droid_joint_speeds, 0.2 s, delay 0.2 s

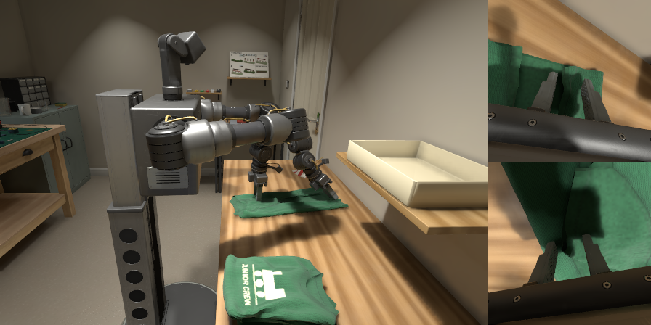R joints 96 -16 -108 98 -65 1 18, 370 112 28, -1 9 -100, 10 -99 -9, 37. L joints 88 15 -112 83 -41 -33 -18, 701 79 32, 66 -15 -74, 9 -96 27, 36. Torso joints 680. Base. Camera 180 -932 566, 11 93 -34, 99 -11 2

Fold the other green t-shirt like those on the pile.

[-0.04, 0.07, 0.05, 0.05, 0.11, -0.10, -0.04, 0.66, 0.04, -0.06, -0.03, -0.05, -0.23, 0.03, 0.01, 0.65, 0.000, 0.000, 0.000, 0.00]
